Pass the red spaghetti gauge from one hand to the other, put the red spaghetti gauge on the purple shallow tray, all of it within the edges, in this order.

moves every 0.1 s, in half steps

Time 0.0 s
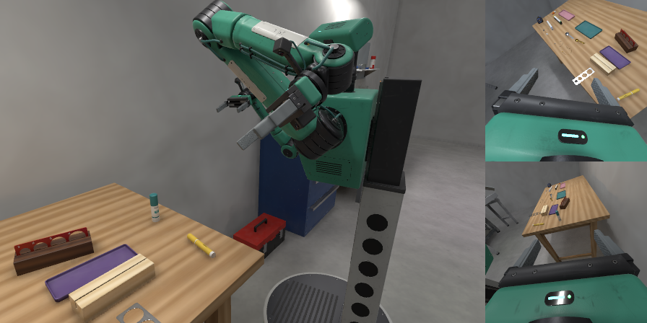C520 R485553577447528420418509557110e571610621 L504530366426552457478542588110e485478456

R502498498 L502498498500500500460
L491502503502498500460
L472508508504496499460
L447514514507494497460
L422518520510494498476
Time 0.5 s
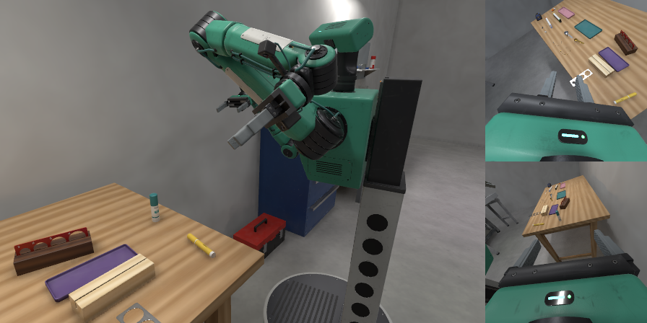C520 R485553577447528420418509557110e571610621 L495533368428555457476539589035e481483462

L409524525513492496500
L405530528513490496500
L404534532513490496500e483586597
L405538536515490496500e494582592
L409540541515490496500e503578587
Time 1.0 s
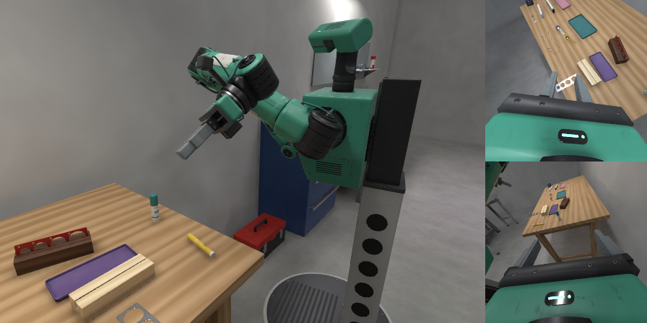C520 R485553577447528420418509557110e571610621 L469542376434563458469529591035e475504484

L410544543512490498500e508578580
L412546545512490498500e513574573
L414548546513490496500e516568567
L416550548513490496500
L416552548513490496500
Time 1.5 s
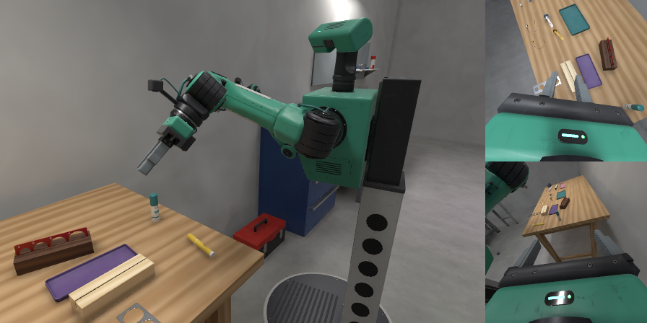C520 R485553577447528420418509557110e571610621 L446555389441570460462519590035e478522501

L416552548512490498500
L418552548512492498500e516542531
L418554548515492496500e512536526
L418556546515492496500e507532517
L418560546513490496500e506536515
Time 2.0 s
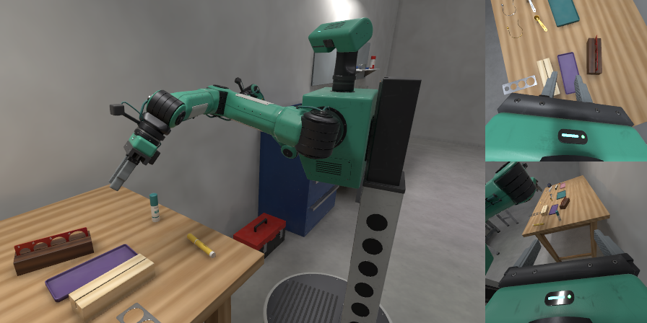C520 R485553577447528420418509557110e571610621 L423570402446576464455510589035e481533509

L418560544512490498500
L419562542512492498500
L421568539512492498500
L428568535510492498500
L435562530509494497500
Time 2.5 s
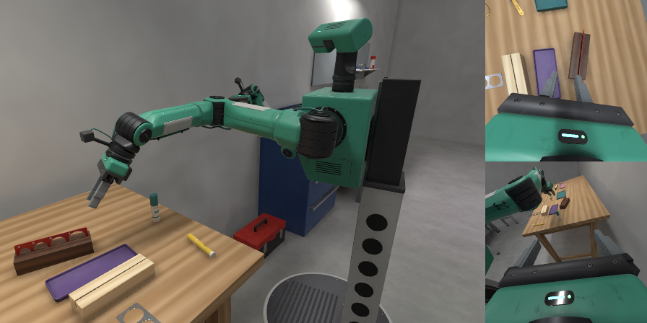C520 R485553577447528420418509557110e571610621 L403587413452581468448503585035e480542509

L448550524508496499500
L463536517506496499500
L480520509
L493506503
hold
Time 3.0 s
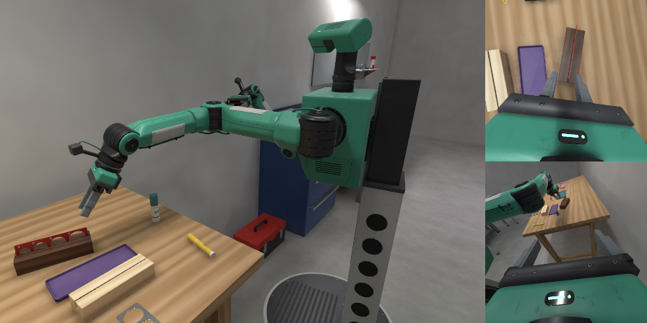C520 R485553577447528420418509557110e571610621 L395594416453583470446500584035e478547506

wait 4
L503496496
hold
hold
hold
L489520506e500506500
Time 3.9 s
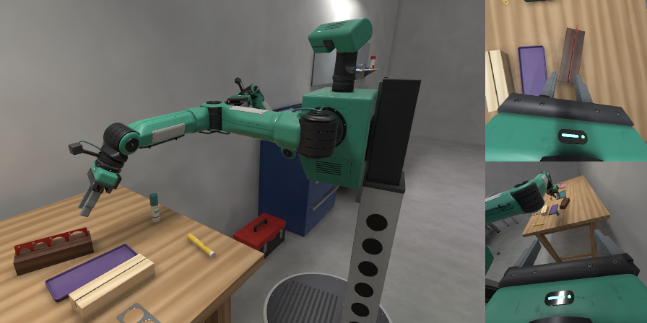C520 R485553577447528420418509557110e571611621 L396594416453583470446500584035e477547506

Re496500497 L476544512502502502500e495520493
L474566508
L483572495500500500486
L491560493500500500500
L495540493
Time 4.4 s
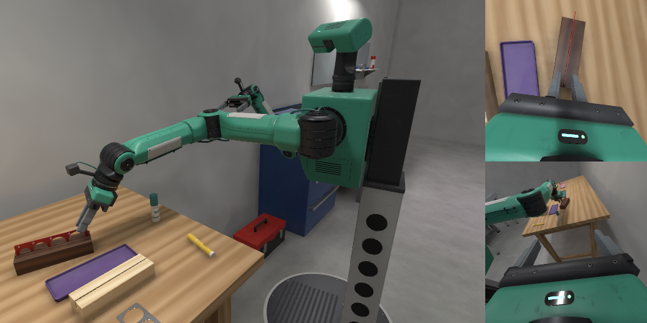C520 R485553577447528420418509557110e571611621 L390609417453583470447500585021e476554504

L500518498
hold
L502498500
L500498498500500500478
hold
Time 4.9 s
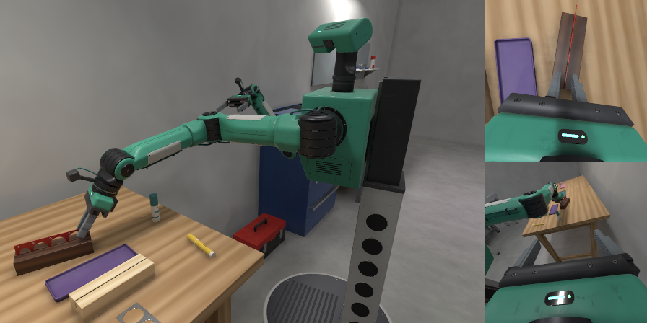C520 R485553577447528420418509557110e571611621 L390612417452583471447499585020e475556503

hold
hold
hold
hold
R498498488503498505462 L502482500
R492496472507494507500 L502462500
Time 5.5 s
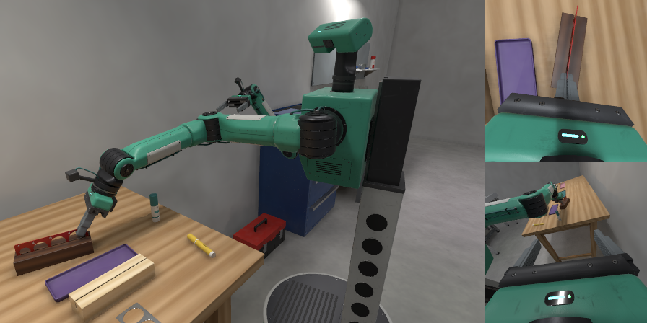C520 R485553577447528420418508557100e571611621 L390611417453583471447500585001e475556503

R485496455510490512500 L502436500
R480496444512486514500 L506422501502502500500
R475496438514486516500 L513414506506512499500e500436500
R475494436516486517500 L524420514513524496500e499432496
R476494434516484517500 L533436521517530495500e499434492
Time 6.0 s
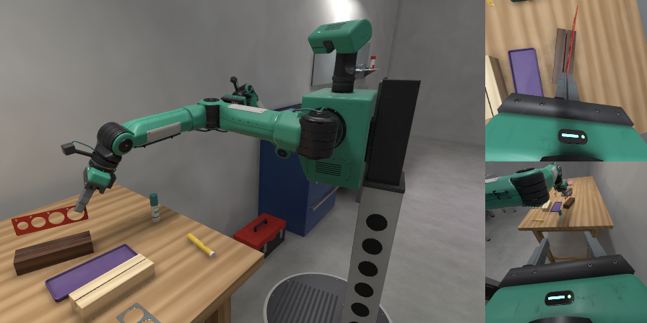C520 R479553563453531418412492547072e561608616 L392592418451585478454496589001e476542504

R474494433515484519500 L537454524517532495500
R474496433515484519500 L539468524517534495500
R473494435515486519500 L537472524519536495500
R475496436516486517500 L539476524519536495500
R476494434515486519500e457482465 L539480524519534495500
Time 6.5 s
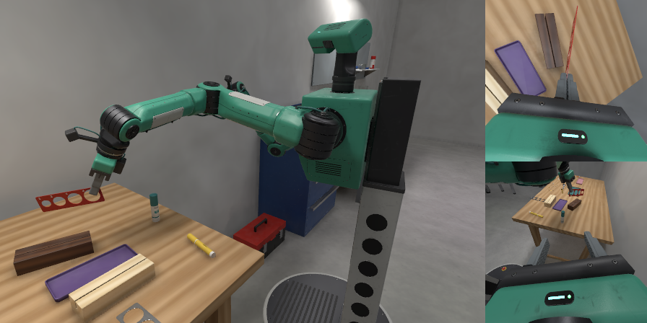C520 R471552546459536416410472532072e550604610 L402583425453588507482483597001e475529500

R475494436515484519500e457480463 L540482526519534495500
R475496436516484517500e459478465 L541482524519534495500
R475496436516486517500 L541482522517536495500
R474496433515486519500 L543482525517536495500
R473496435515484519500 L543482523519534495500
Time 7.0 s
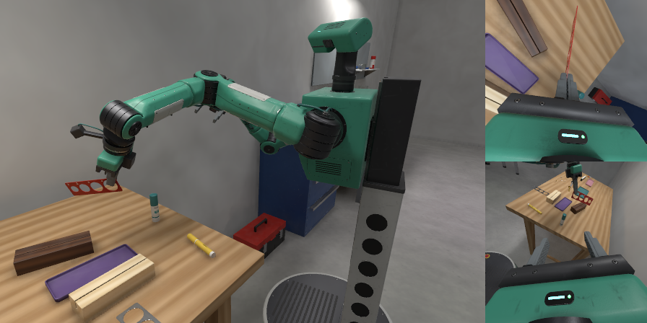C520 R464551528464542417412454514072e539598601 L412579431464587534511468594001e474520494

R475496436515484519500 L543484523519534495500
R476496434516486517500 L543484523519536495500e497456465
R474498433514486516500 L543484523517536495500e507430457
R474498433513484518500 L545482523517534495500e512420449
R474500431515484519500 L547482523519534493500e512424445
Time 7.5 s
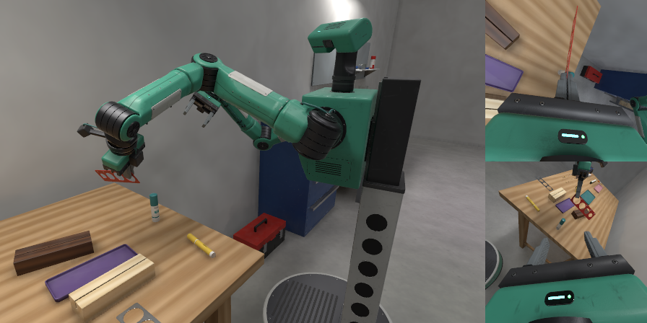C520 R456551511469548418420440495072e529590592 L422576436482581556537453580001e475506484

R472502429515486519500 L545482523519534495500e513428441
R470504429516486517500 L545482523517536495500e515434440
R472506429514486516500 L545482523517536495500e518440436
R474508431512488516500 L545480521519534495500e516446434
R476516432510492512500 L546480519519534495500e510466451
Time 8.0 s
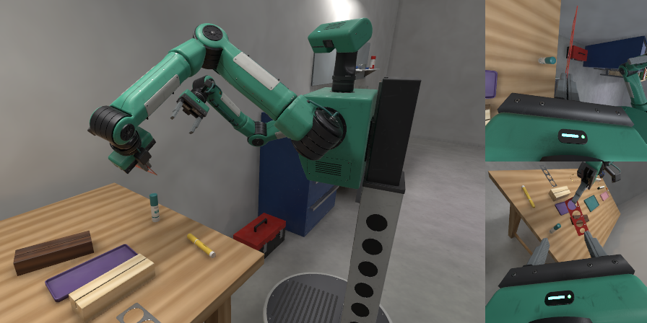C520 R448553492472554421431431477072e522581579 L433572442507571570556439556001e479488469

R478522434507494509500 L546480519517534495500e501486468
R479530440503496505500e488486470 L544482519517532495500e503488468
R483532451e491486480 L540484516515530496500e506482460
R489524464 L533486511512524498500e503486468
R496514475 L523488508509516497500e498496484
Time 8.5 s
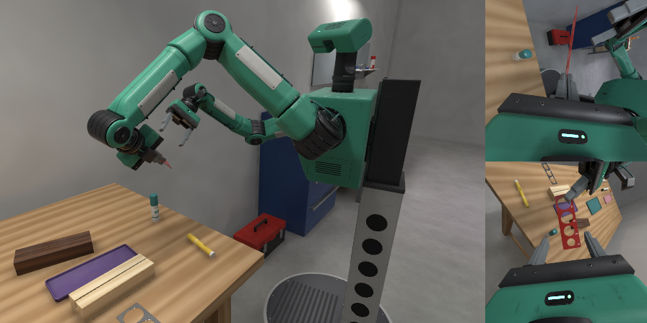C520 R443560477473556422435430472072e519578571 L443568446529560574565431531001e482482460

R500508490 L513494506505508497500
R502502498
hold
R504496501
L504496499
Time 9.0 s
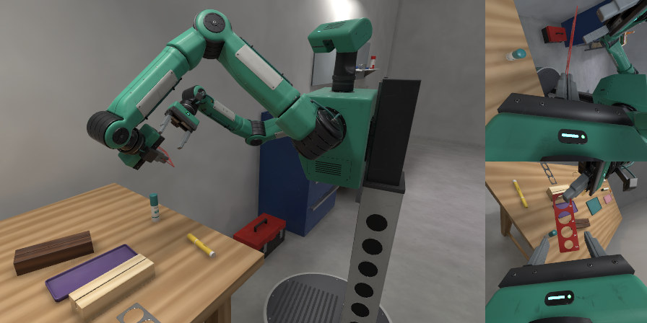C520 R442562476473556422435429473072e519578570 L445568446533558574565429527001e482482460

hold
R504496501
R506496501 L506498503
hold
hold
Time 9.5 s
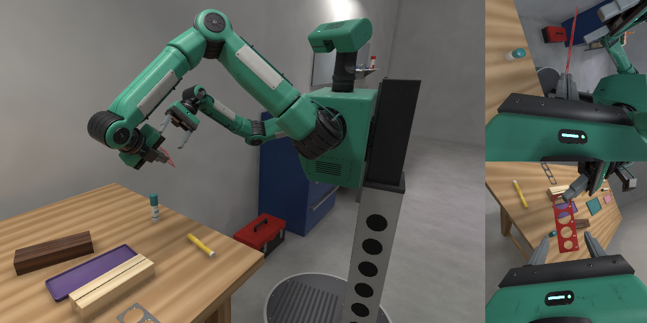C520 R443561475473556422435429472072e519578570 L445568446533559574565429527001e482482460

hold
R498508486e496490497
R494518471500500500495e495484495
R490526460e493486483
R490528460500500500495e493488479
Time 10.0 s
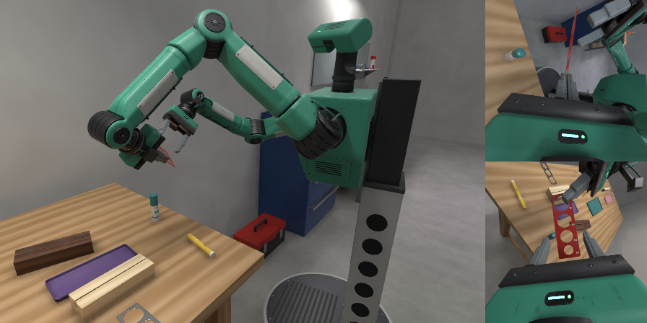C520 R441565470473556422435430472067e518576569 L445568446533559574565429527001e482482460

R493522469e495492479
R495512479
R500506490500500502500
hold
hold
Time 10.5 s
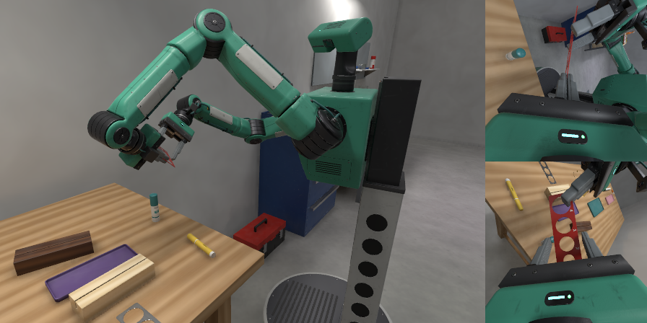C520 R439569465472556422435429472062e517575566 L445568446533559574565429527001e482482460

R504496501500500500478
hold
hold
hold
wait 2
L504496501500500502519
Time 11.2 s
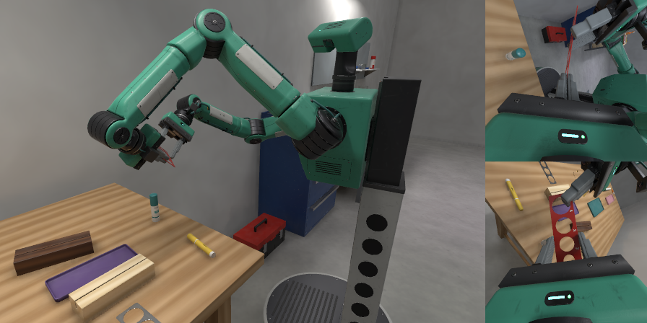C520 R439569465473556422435429472049e517575566 L445568446533558574565429527001e482482460

hold
hold
hold
L497490491500500500510
L490478474
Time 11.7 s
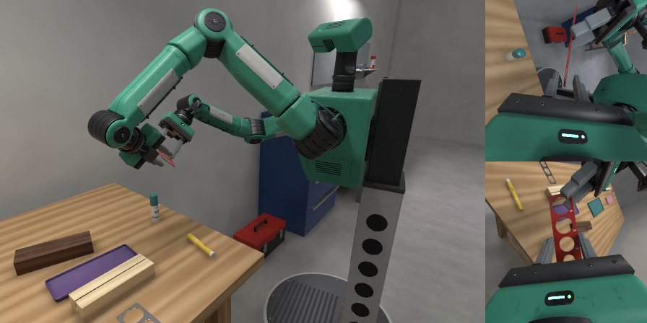C520 R439569465473556422435429472049e517575566 L445567446532559574565429527030e482482459

R504498503500502498500 L479470452500504502500
R508500503499506494500 L468468434501512508500e494498422
R511500506500512490500 L461480427500520516540e489504411
R517502509498520486500 L460496431499526520540
R521502511499524482500 L462510442499528522540
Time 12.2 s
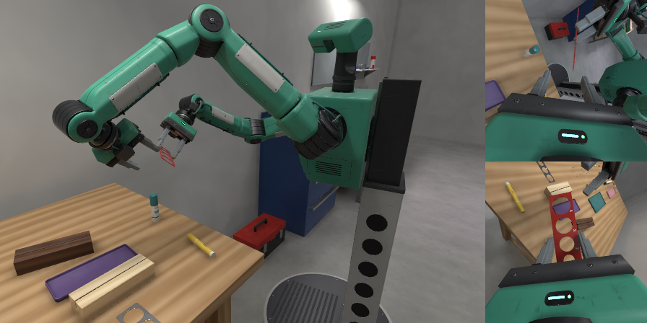C520 R441569466470558424428434478049e517576568 L436562429536562569574436519070e480482443

R522504515499528478500 L463518450498530524528
R524504514500528476500 L465520450498530524500
R525504510497528477500 L465522450496530524500
R525504510497528477500 L467522450496528524500
R524504514500528476500 L467524454498528524500
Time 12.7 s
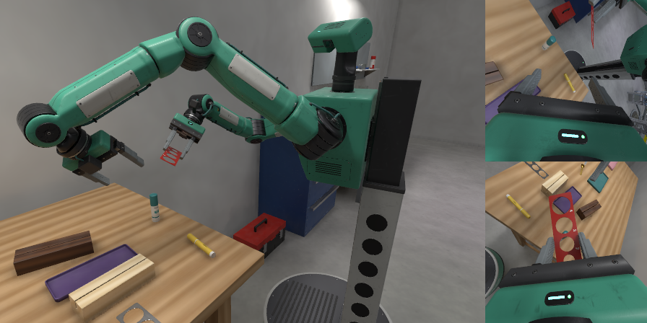C520 R446571469465564431413451500049e518576572 L426568416540571558588453497098e474491434

R524504514500528476500 L467524454499530522500
R524504514497528477500 L467524454497530522500
R524506512497528477500 L467524454496528524500
R526504512500528476500 L466526456498528524500
R526504512500528476500 L466526456498530524500
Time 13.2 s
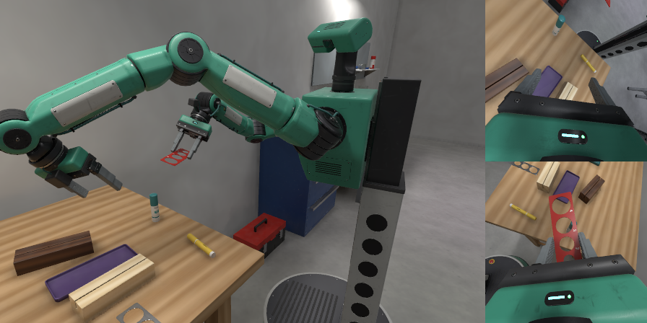C520 R452573472463571440407471523049e518576574 L416574404539580546592471474098e469499427

R526504512499528478500 L465528454498530524500
R524506514497528477500 L464528456498530524500
R526504512498528475500e499504492 L464530456496528524500
R524504512499528478500e500506490 L464534456496528524500
R525502510499524480500 L464538456498530524500
